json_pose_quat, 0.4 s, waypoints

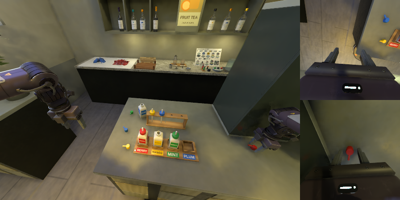R 446 -657 25, 0 1 -100, -98 20 0, 47. L 456 378 222, 0 0 -100, 1 -100 0, 72. Base. Camera 142 -1 645, 78 0 -63, 0 -100 0
{"right": {"position": [0.446, -0.657, 0.025], "rotation": [0.000, -0.631, 0.776, 0.003], "gripper": 0.047}, "left": {"position": [0.456, 0.378, 0.222], "rotation": [0.001, 1.000, 0.003, -0.001], "gripper": 0.072}, "base": [0.000, 0.000, 0.000]}

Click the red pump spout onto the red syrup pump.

{"right": {"position": [0.446, -0.656, 0.014], "rotation": [0.001, -0.631, 0.776, 0.003]}, "left": {"position": [0.456, 0.378, 0.221], "rotation": [0.002, 1.000, 0.003, -0.001]}}
